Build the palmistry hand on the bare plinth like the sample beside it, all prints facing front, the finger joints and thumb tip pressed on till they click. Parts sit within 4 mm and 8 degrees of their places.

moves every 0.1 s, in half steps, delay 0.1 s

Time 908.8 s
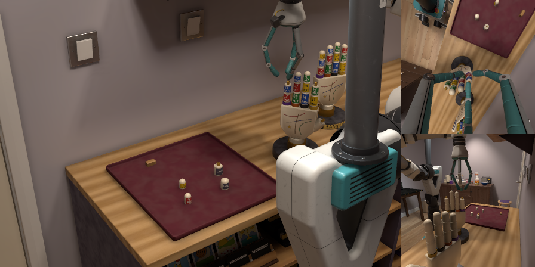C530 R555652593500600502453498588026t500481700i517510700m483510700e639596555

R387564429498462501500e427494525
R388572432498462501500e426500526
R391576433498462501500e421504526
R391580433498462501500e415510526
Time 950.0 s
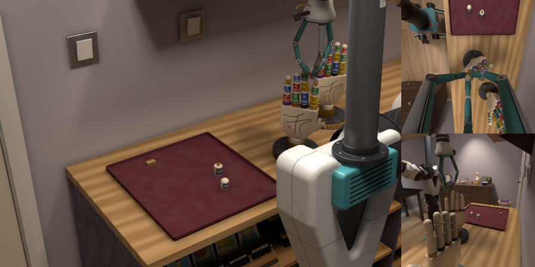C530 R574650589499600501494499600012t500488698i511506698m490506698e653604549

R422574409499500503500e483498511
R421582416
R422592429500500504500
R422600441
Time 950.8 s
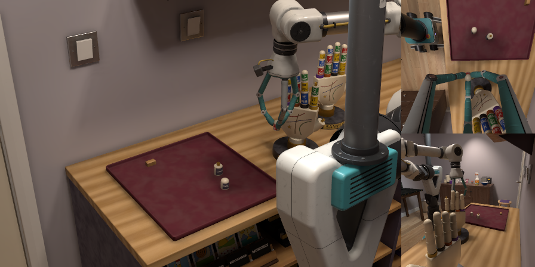C530 R549679568498600501494499600012t500487698i511506698m490506698e642603556

R430618485
R434616488
R445604489502500504500
R462588492
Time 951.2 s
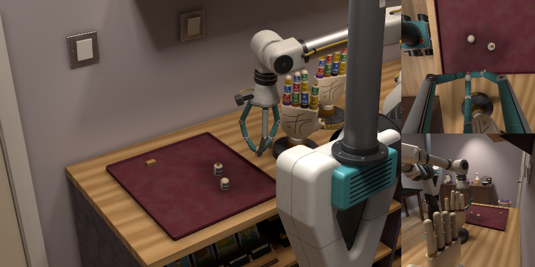C530 R538698566497600501494499600012t500487698i511506698m490505698e630605562

R479564493
R491544495
R496530497e496514504
R499522498e499510503
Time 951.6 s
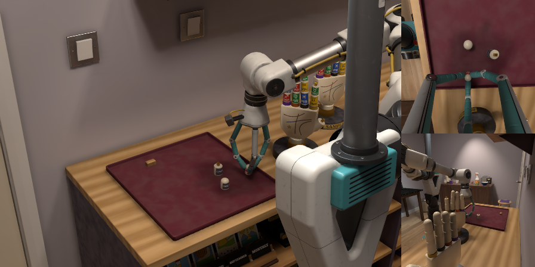C530 R533710565496600502494498600012t500487698i511506698m490505698e623610565

R499514498e498502501
Re503506501
hold
hold
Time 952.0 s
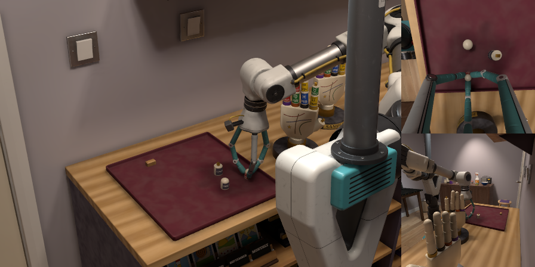C530 R532713566495600502494498600012t500487698i511506698m490505698e623610566

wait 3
R501498497
hold
hold
R501498497t500508497i488493495m512493495
Rt500499500i500500501m500500501
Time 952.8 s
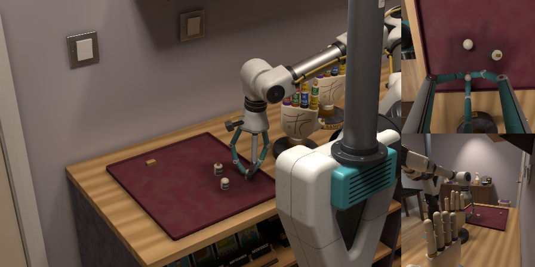C530 R533713566495600502494498600012t500487698i511506698m490505698e623611566

Ri501500500m499500500
Rt500499500i501501500m499501500
Rt500498500i501501499m499501499
Rt500497500i502501500m498501500
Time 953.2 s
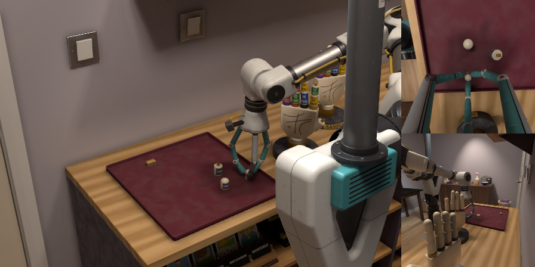C530 R533713566495600502494498600016t500485699i513507699m488506699e623611566

Rt500495500i504503500m495503500
Rm495503501
Rt500497501i503503501
Rm498502501
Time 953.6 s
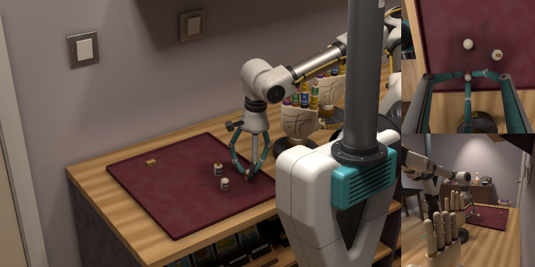C530 R533714566495600502494498600025t500480699i517509699m484509699e623611566

R499484498m499501500
R499462498
R499442498500504500500
R498434496499512498500
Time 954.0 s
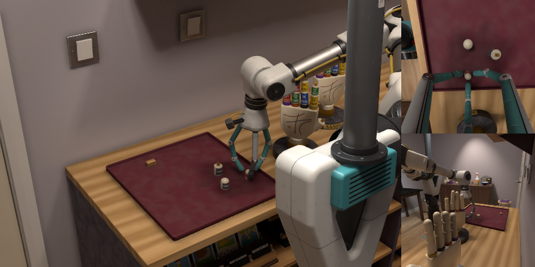C530 R533711566495600502494498600029t500479700i518511700m482510699e623610566

R498440496498522496500e500468491
R496454497496534493500
R496474497496538493500
R496498497497532495500
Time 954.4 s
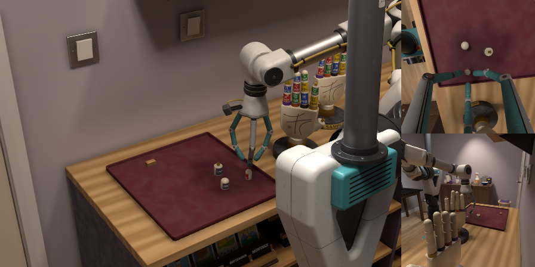C530 R533702566497600501507499600029t500479700i518511700m482511699e623605564

R499512498498522496500
hold
hold
hold
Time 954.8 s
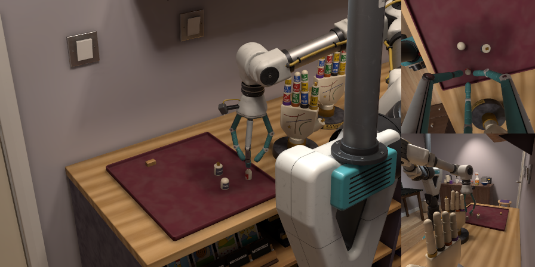C530 R533703566500600500519500598029t500479700i518511700m482511699e621605565

R498498496
hold
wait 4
R499502498500488500500
R499504498500476500500
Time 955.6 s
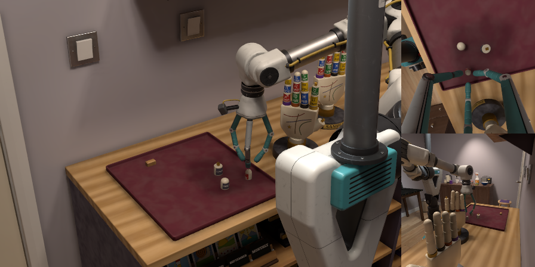C530 R533703565500600500519500598029t500479700i518511700m482511699e621605565

R499508498500466500500
R498510496500462500500
R498512496502460499500
R498514496502460499500
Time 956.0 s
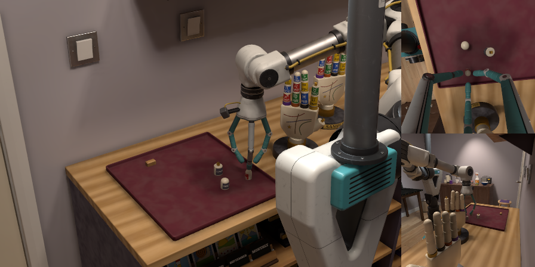C530 R532705566500600500502500600029t500479700i518511700m482511699e621606565

R500526496500470500500e497510504
R500538496
R501542497
R501538497
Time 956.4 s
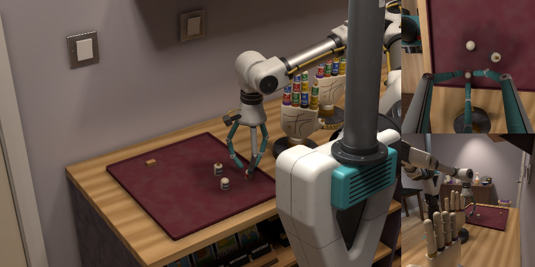C530 R532710565500600500486500599029t500479700i518511700m482511699e620607566

R499524498
hold
hold
hold
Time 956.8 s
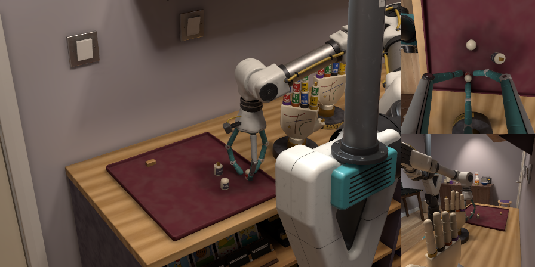C530 R532714565500600499486501599029t500479700i518511700m482511699e619610567

hold
Rt500506500i495497500m504497500
Rm508495500
Rt500506500i495497500m504498500
Rt500505500i495497500m504498500
Rt500505498i494496498m505497498
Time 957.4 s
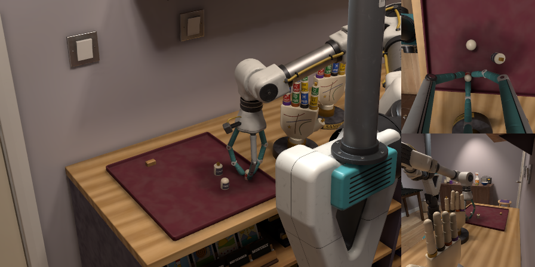C530 R532714565500600500486500599017t500485700i513508700m488507699e619610567

Rt500511496i486492494m514492495
Rt500516493i479488490m521488491
Rt500513496i483490493m517490493
Rt500512496i485490493m516491493
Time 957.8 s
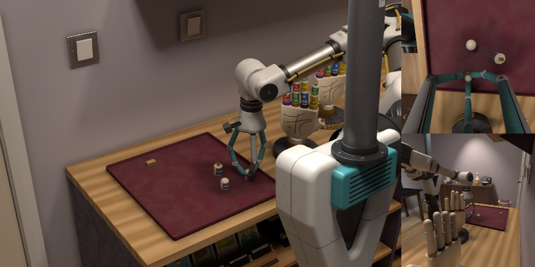C530 R532714565500600500486500599013t500488699i511507699m489507699e619610567

Rt500511496
hold
hold
R501474497
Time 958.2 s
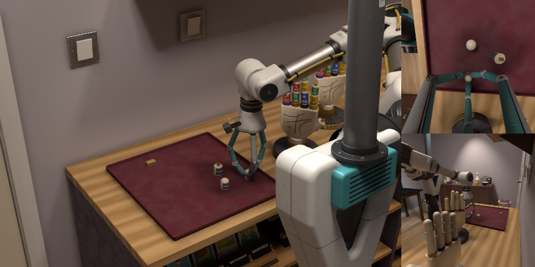C530 R532714565500600500486500599012t500487699i511507699m489507699e619610567

R502448499
R510414506502492499500
R521392512500484500500e543464479
R536378523500474500500e558464473
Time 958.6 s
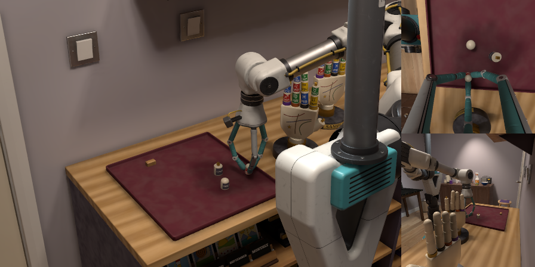C530 R533708566500600500485500599012t500487699i511507699m489507699e621608566

R545372529500468500500e564470471
R553372534500464500500e564478471
R555372535499460498500e560484473
R556372537499460498500e554486473
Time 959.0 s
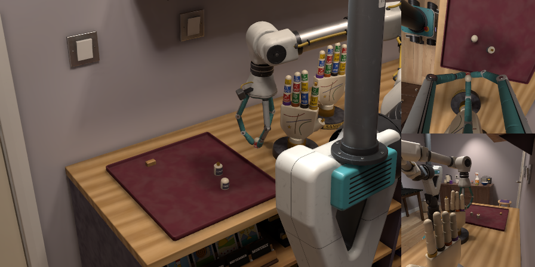C530 R539689570499600500470500595012t500487699i511507699m489507699e630602561

R556372537499460498500t500513495i481490492m518489492e548486474
R559374538501460497500t500511496i484491493m515490493e543484474
R562378539501460497500t500512496i483490493m517490493
R569386544502458499500t500511496i484491493m516491493
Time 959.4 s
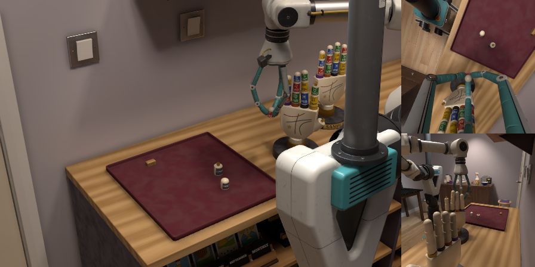C530 R548669577499600499449500586012t500488698i511507699m489506699e638600557

R579396552500458500500
R591414562500458500500
R601430568499460498500
R603448569501460497500e538522486
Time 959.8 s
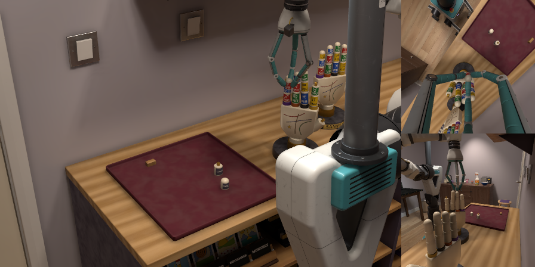C530 R561652585499600500431500572012t500487698i511507699m489506699e645600553

R600462567501464497500t500513496i482489492m518489492e537520484
R581486551501470497500t500512496i483490492m517490492
R556504537502480499500t500511497i484491493m516491493
R529512519
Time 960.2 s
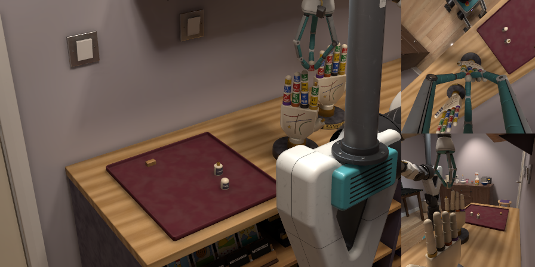C530 R577645596499600499418500557012t500487698i511507699m489506699e651603551

R512510507
hold
hold
hold
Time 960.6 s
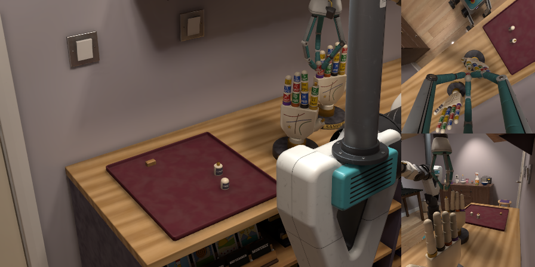C530 R581647599499600500415500553012t500487699i511507699m489506699e653605550

hold
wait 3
R499498494500512500500
R499498494501526502500
R498500492501538502500
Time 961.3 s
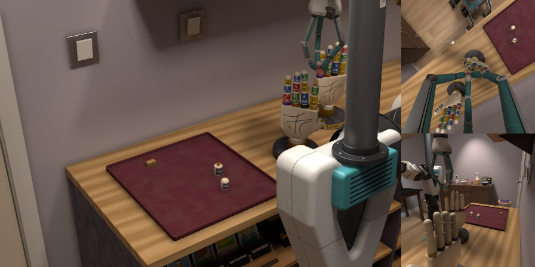C530 R581647598500600500416500554012t500487699i511507699m489506699e653605550

R498500492502544504500
R498500492502546504500
R498500492502546504500
R498500492502546504500
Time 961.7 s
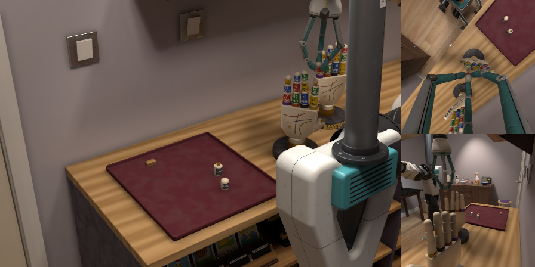C530 R580648598498600501430498571012t500487699i511507699m489506699e654606550

R497500490499546503500
R498500492499548503500
R498502492499548503500e510502493
R498502492502548504500
